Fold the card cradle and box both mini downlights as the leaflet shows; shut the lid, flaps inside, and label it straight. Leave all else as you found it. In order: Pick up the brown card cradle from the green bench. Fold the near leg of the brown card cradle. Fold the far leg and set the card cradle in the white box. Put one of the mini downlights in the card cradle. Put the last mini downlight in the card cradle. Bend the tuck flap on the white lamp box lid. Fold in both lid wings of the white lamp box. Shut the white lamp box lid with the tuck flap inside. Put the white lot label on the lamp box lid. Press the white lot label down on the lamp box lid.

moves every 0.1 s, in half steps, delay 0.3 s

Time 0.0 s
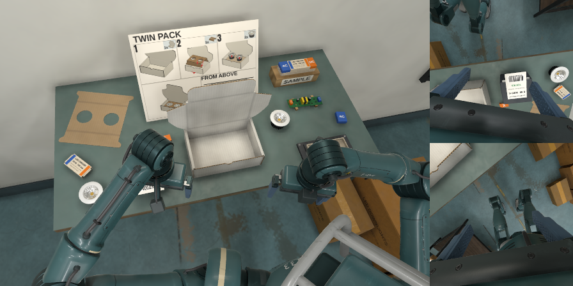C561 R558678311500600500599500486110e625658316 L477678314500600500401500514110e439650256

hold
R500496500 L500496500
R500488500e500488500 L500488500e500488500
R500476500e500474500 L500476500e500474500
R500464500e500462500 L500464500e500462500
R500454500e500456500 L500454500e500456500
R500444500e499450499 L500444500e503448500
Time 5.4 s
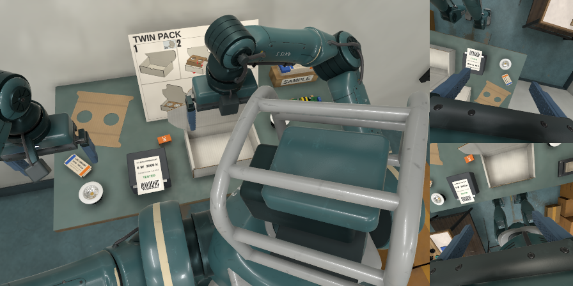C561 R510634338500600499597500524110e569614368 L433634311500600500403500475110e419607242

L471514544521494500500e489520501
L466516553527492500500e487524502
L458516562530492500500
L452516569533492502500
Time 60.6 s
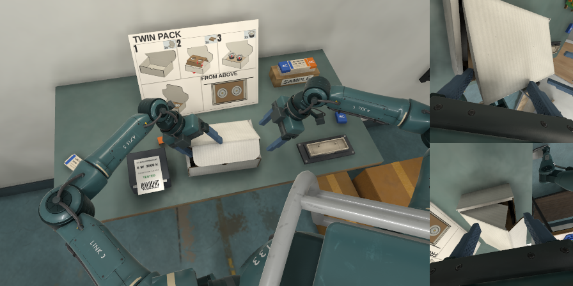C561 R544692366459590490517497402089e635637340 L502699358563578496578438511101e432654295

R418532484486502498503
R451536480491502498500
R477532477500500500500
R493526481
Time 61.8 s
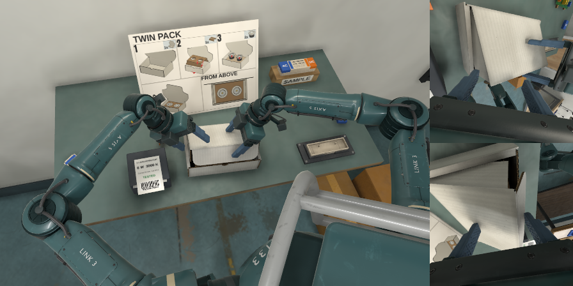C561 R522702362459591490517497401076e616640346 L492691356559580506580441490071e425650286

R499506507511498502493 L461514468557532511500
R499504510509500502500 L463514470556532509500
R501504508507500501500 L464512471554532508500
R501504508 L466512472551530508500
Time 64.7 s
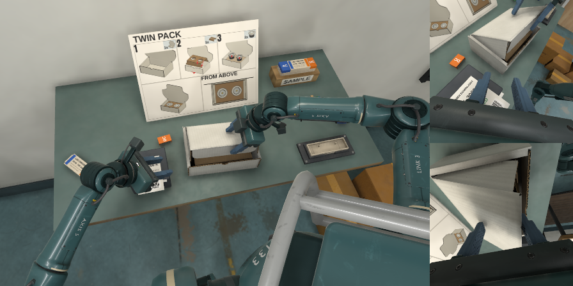C561 R521703364457590502517510402064e617639346 L473697341559567546562500421040e421680246

hold
hold
R501508501506500500500 L481504483521508513500
R500510500510500501500 L463508467541516526500
R500512497510500501500 L455510457549520530500
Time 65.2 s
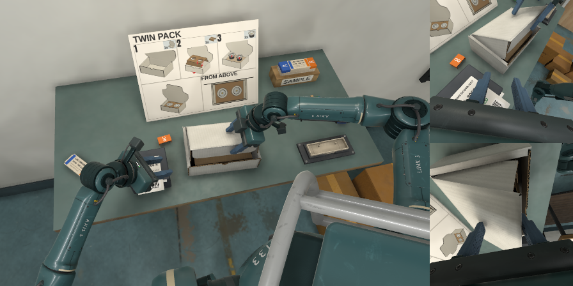C561 R521703364456590502517510402064e617639346 L473697341558567546562500421040e422681247

R500510497509500502500 L459508461546520530500
R500510497507500501497 L464506465543518527500e512490420
R500510497507500501508 L465506467540516525500e541542424
R501512496508500499490 L461508463543516527500e559564421
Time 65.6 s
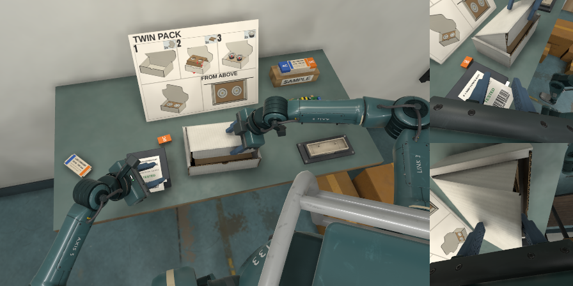C561 R521705364456590507517516403064e618638346 L467698336553564556552527419040e419675233

R501512496510500501514 L453508453552522535500e578570415
R501512493507500501500 L449510449555522538500e589566418
R502514486496500499500 L465506464537514525500
R502508486483502498524
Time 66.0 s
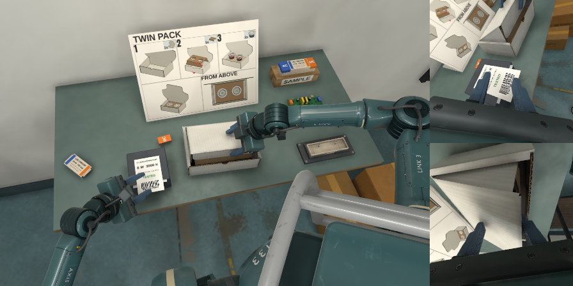C561 R521706364455588515516524404059e619638346 L458699327549553570530565430040e430683212

R502506486474502496500 L499502501501502501500
R502506483473500495500
R501508487477500496500
R501510490483500498500
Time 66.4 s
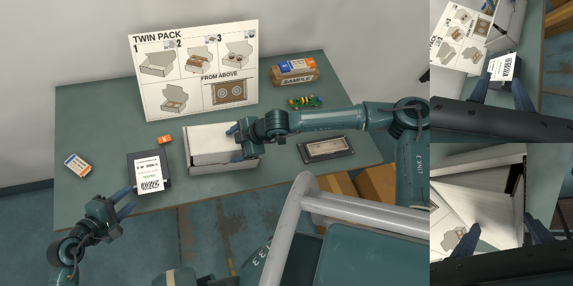C561 R522707362455588513516522404085e619639346 L452700321547544576514582445040e438688205

R501512493484500497500
R500512494484500497500
R500512497483500495500
R501514499481500497500
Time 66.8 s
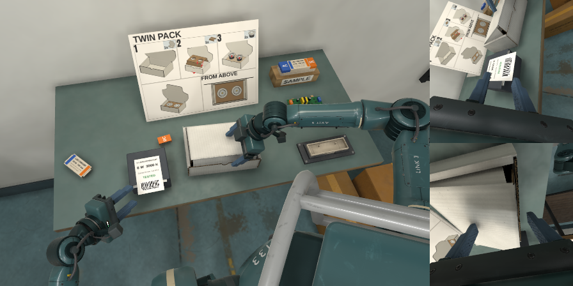C561 R522708359457590498516506401091e617641346 L452700321548544576514582444040e438688205

R500514500480500496500
R500514500481500497500e487512502
R500510500486500498500e487504502
R500504500e497500500
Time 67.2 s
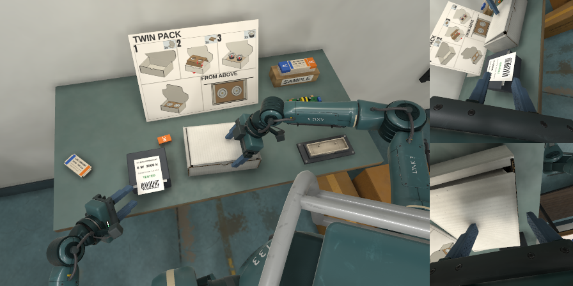C561 R522710359459590488516494401091e615644347 L452700321548544576514582444040e438688205

R502476504
R504444514501500499460
R510436552508500499460
R521452585513500498460 L501500499
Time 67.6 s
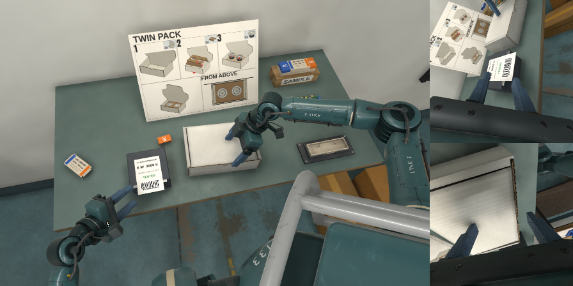C561 R522710359460590481516487402091e614644347 L453700321548544576514582444040e438688205

R524470599515500498460
R521480588515500498460
R515486564511500499460
R510490541507500498460
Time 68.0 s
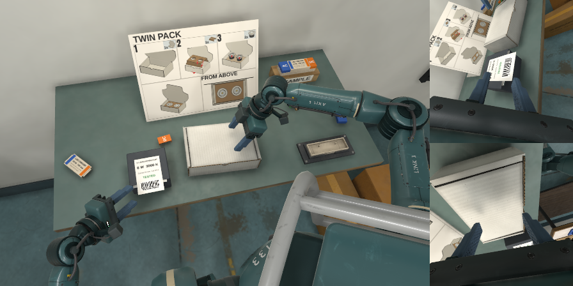C561 R525699371461591487516493402067e614639347 L453700321548544576514582444040e438688205

R504496520
hold
R500500500501500501500
hold
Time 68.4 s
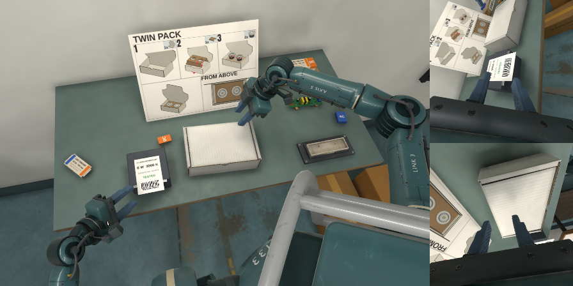C561 R528697383461592493516499401035e612639347 L453700321548544576514582444040e438688205

hold
L525518511500502500500
L548534524
L553538534500502500500
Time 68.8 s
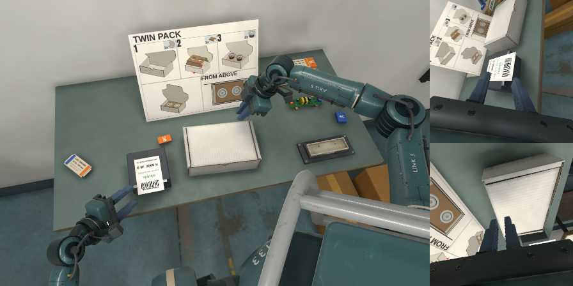C561 R528696384461592494516500401013e613639347 L453700321548544576514582444040e438688205

L539534537500502500500
L518524540
L502512537500500500485
L496498520500500500500
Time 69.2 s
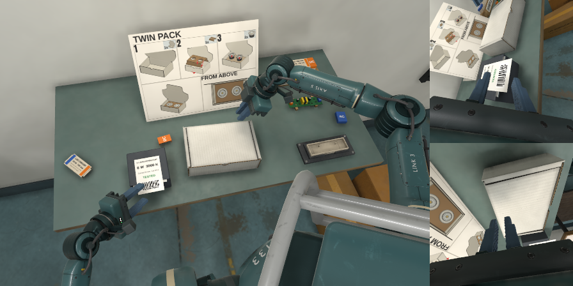C561 R528697384461592494516500401013e613639347 L460706325549544575513582444040e437690209

L497490503500500500474
L500488497
L501490496500500500479
hold
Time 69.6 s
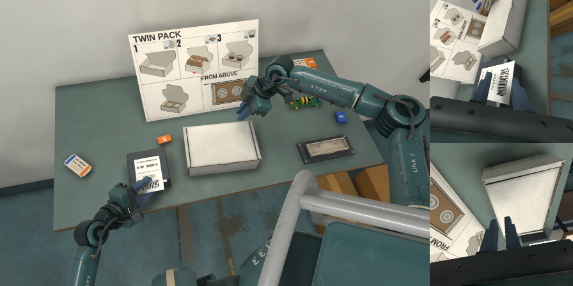C561 R528696384461592494516500401013e613639347 L462708332549544575512582444025e435692215

hold
L500498500
L500496503
L499478510
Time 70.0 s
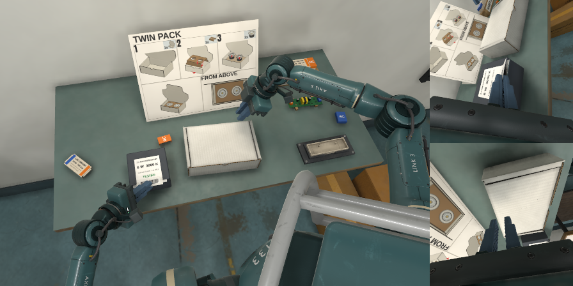C561 R528696384461592494516500401013e613639347 L462707331549544575513582444000e435691215

L496458520
L493444529
L493440532
L493438532
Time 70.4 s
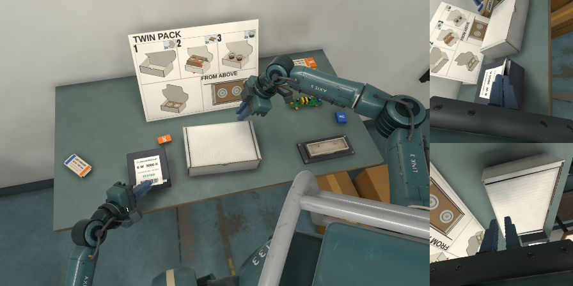C561 R528696384461592494516500401013e613639347 L462703332549544575513582444000e433690217

L496438534
L517444547
L542456561499502499500
L570476575497502500500e501518608
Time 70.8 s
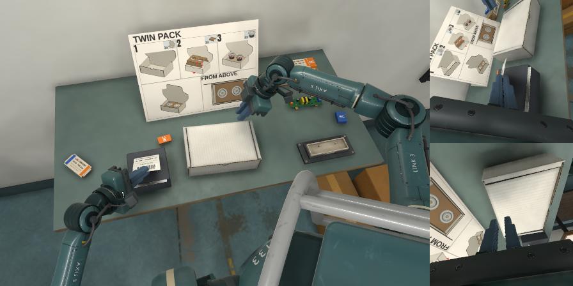C561 R528697384461592494516500401013e613639347 L460691339549544575512582444000e426685226

L591492581497502500500e526540622
L607500581496502499500e546546626
L612500575496502499500e558540624
L619502568494502498500e566534615
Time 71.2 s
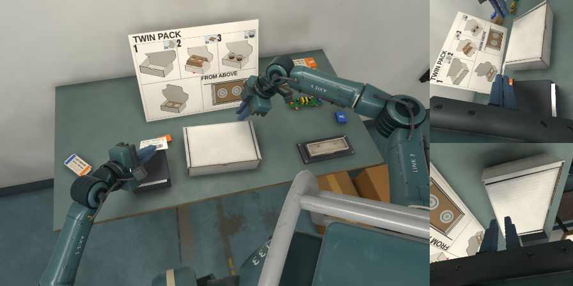C561 R528697384461592494516500401013e613639347 L471683352550545574512581442000e426687248

L618504557494504498500e569524604
L612502530493504499500e563518580
L601502507493504499500
L572502494494502498500
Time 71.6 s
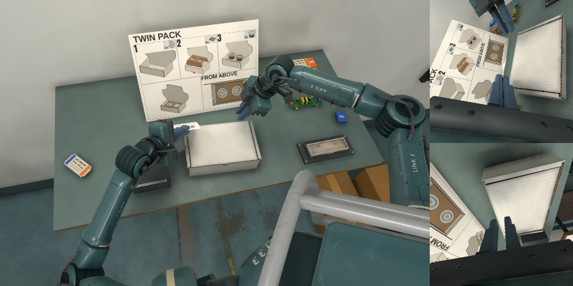C561 R528697384461592494516500401013e613639347 L494684368552548571512578439000e438694272

L545502494496502499500
L521500497
L508500499
hold
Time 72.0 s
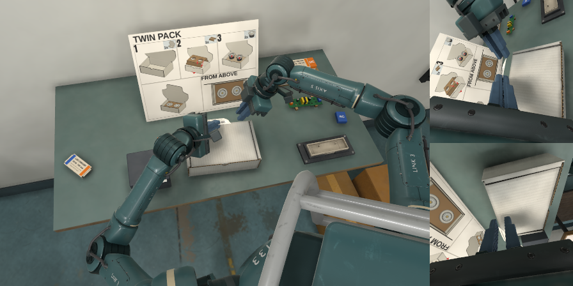C561 R528696384461592494516500401013e613639347 L512684370554551567511575435000e446696280

hold
L504526496500500497500
L506550490
L506558484
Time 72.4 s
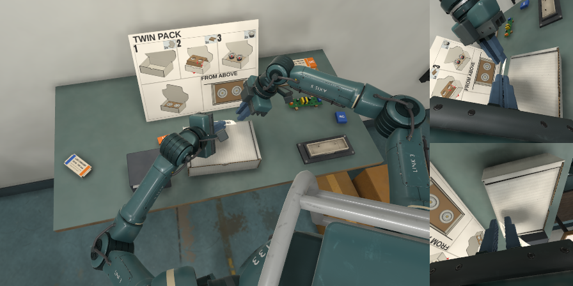C561 R528697384461592494516500401013e613639347 L514684370554551567511575434000e447696281

R494504498500500497500 L506544478
R464520489501500490500 L506540476
R431538481503500484500 L504536474
R416550477505500483500 L501536477
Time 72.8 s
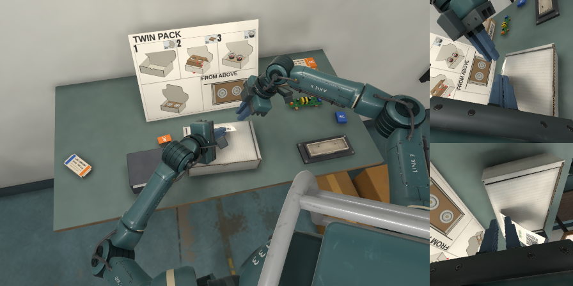C561 R528697384461592494516500401013e612639347 L515693368555551567512574434000e447700275

R429550477503500484500 L502536480
R459544483e443510498 L505536483
R484538488501500496500 L503534487500500500514
R498532493 L502522494
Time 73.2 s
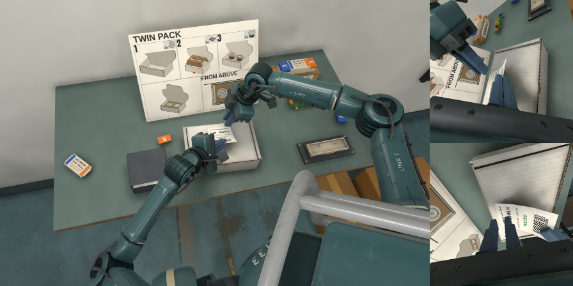C561 R514705379471596495516500401013e594641348 L516701362555551567511574434000e447703268

R500530494
R501518496
L500500497
L501494493
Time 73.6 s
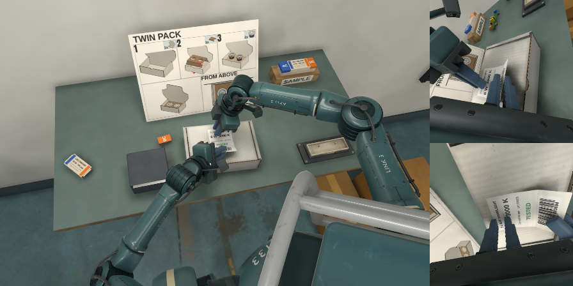C561 R511712377475597496516500401013e591643347 L516707360555551567511574434014e447705265

L502484483
L503474473
R501514496 L498468466497496497500
R501498493 L470470473478478489500e502502491
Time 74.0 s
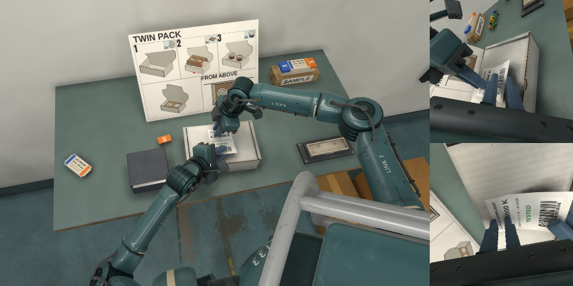C561 R511712377474597497516501401013e591643347 L517706359555550567511575434014e446705264

R503484484 L438478485456458480500
R505482461 L424482489446448476500
R508492443 L423482488443446476500
R507514453 L420480488442444475500
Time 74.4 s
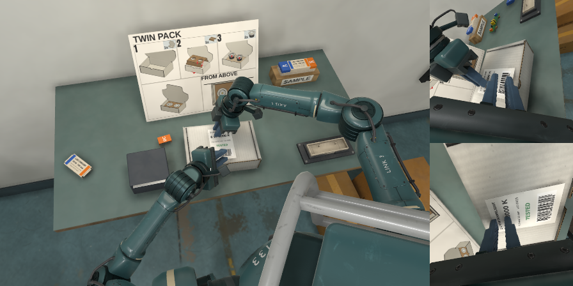C561 R511712377475597496516500401013e591642347 L515701353552553567518570431014e446705262

R504528477 L416480487442446475540
R501526496 L406474489446454476540
L393466494455468479540e459454519
R501500496497500500500 L385460503475494483540e442444502
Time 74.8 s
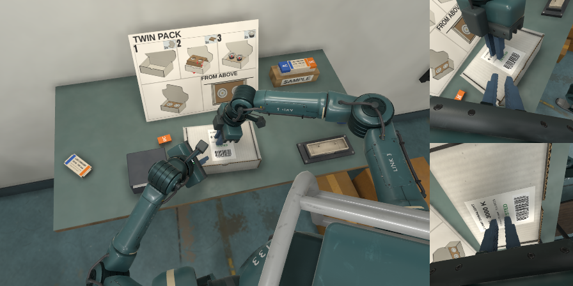C561 R512712367475597496516501401013e596640348 L497696350538572558561528426014e444702268

R501484487 L390456509494514489540
R503480463 L431468508502516494539
R508490443 L476486503
R509514454
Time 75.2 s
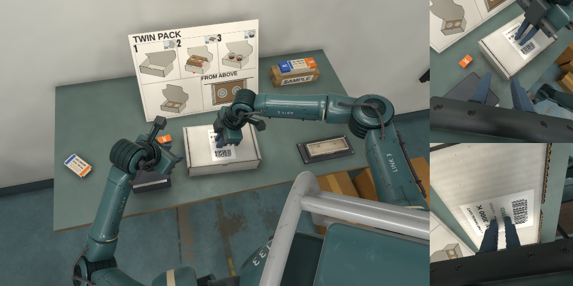C561 R512712367474597496516500401013e597640348 L474688349541580544573500432046e434692269

R504528480
R501526496
hold
R500498500
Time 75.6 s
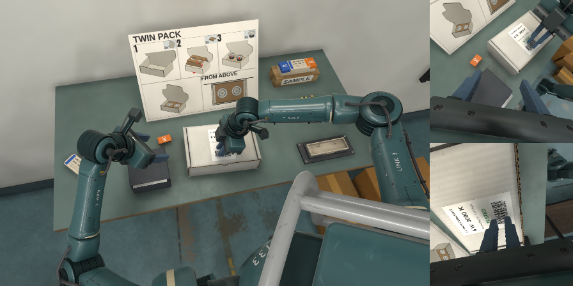C561 R514712358474597496516500401013e599638348 L468685350544579543570500428080e433690269

R503476500497500500540
R516438503499502507540
R536412508500506516540
R567426514497510527540
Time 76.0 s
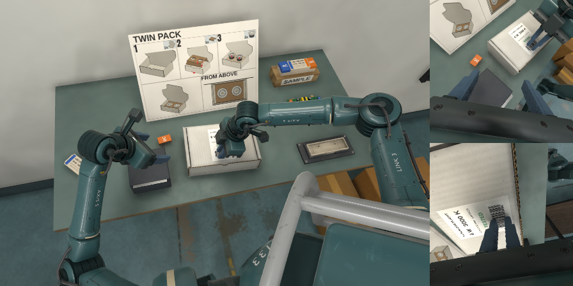C561 R514712358474597496516500401013e600638348 L468685350544579543570500428080e433690269

R595452520495512539540e655506467
R606468522496512544536
R606468522497512543500
R596470521497512537500
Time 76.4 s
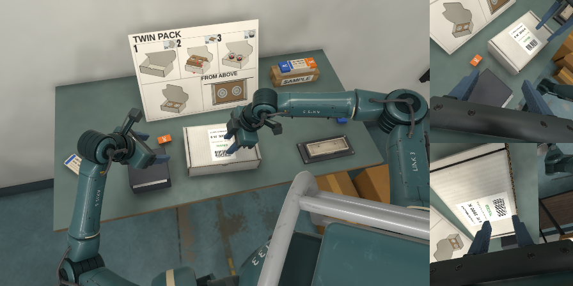C561 R521698360464593497512501401044e614634346 L468685350544579543570500428080e433690269

R582476519498510533500
R559484515497508524500
R537490509498504514500
R517494505499502507500
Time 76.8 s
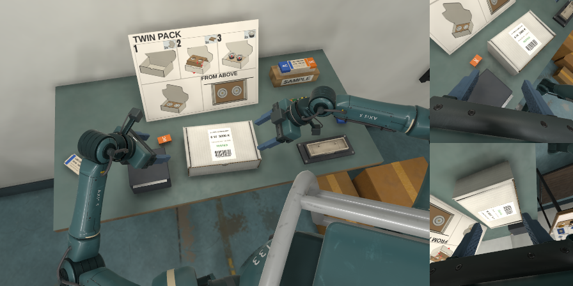C561 R545690365435576500501501400080e650642330 L468685350544579543570500428080e433690269

hold
hold
hold
hold
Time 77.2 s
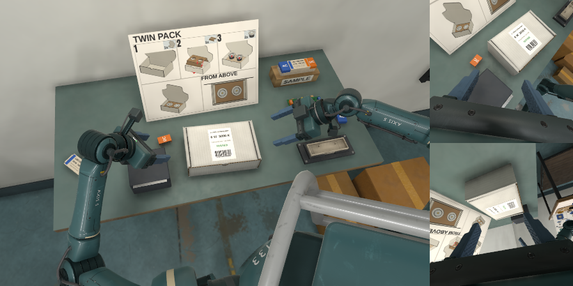C561 R552688367428569501498500400080e655644325 L468685350544579543570500428080e433690269

hold
hold
hold
hold
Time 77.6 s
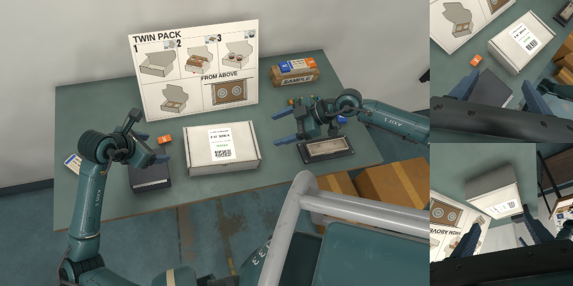C561 R552688367428569501498500400080e655644325 L468685350544579543570500428080e433690269

hold
hold
hold
hold
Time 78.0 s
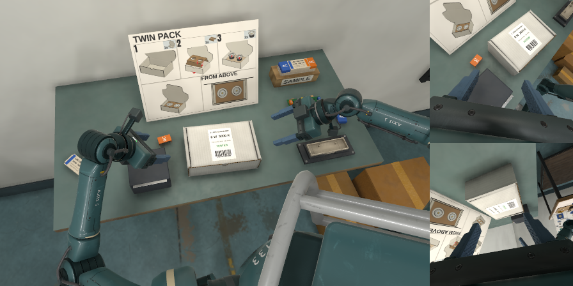C561 R552688367428569501498500400080e655644326 L468685350544579543570500428080e433690269

done
